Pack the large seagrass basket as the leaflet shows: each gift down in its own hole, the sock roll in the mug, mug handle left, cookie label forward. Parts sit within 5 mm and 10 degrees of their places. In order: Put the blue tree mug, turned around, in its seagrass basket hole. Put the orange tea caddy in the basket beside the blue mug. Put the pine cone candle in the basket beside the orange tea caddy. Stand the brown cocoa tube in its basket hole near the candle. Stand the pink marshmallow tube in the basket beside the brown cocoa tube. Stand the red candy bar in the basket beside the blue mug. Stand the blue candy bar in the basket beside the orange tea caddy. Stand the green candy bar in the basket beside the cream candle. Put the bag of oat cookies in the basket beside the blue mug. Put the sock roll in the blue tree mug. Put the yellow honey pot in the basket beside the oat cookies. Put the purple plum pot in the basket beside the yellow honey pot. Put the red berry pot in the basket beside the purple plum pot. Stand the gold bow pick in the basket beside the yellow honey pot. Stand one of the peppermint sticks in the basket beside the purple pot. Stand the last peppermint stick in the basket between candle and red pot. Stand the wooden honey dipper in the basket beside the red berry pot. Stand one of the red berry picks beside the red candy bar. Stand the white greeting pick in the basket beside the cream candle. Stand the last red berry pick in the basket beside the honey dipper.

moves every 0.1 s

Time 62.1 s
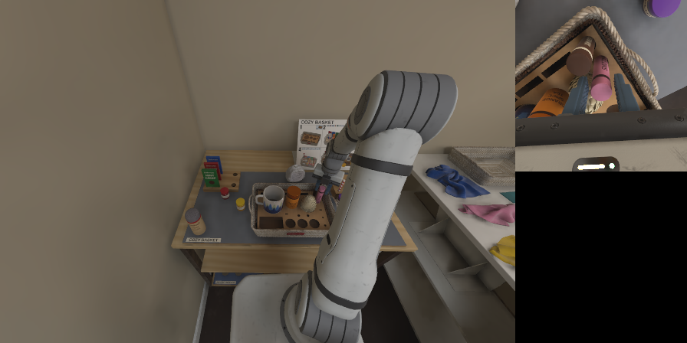C545 R573650372500600500585500447034e551526310

R500493500
R500486500
R500479500
R497478501500499500500
R488480505500495500500
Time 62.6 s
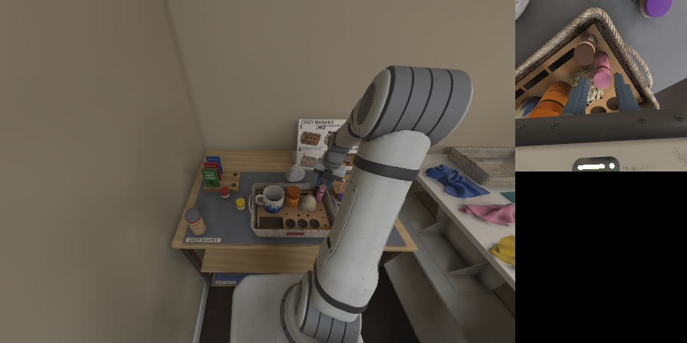C545 R572641372500600500586500449034e549524306

R476484508500489500500
R462489512500483500500
R451493515500478501500
R446496517500476501500
R446498518500476500500
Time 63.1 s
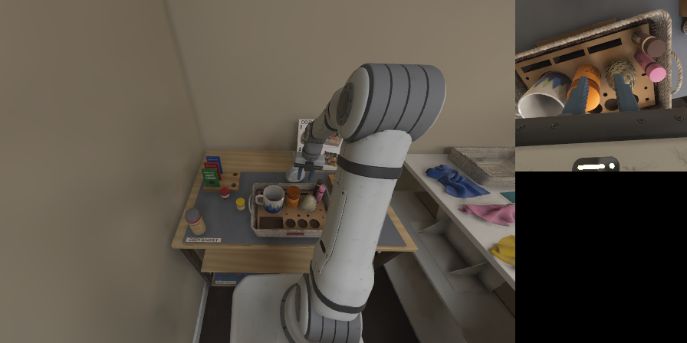C545 R550637380500600500598500482034e541523306

R446498517500476500500
R446499517500475501500
R446500517500475501500
R446500517500476500500
R446499517500476500500
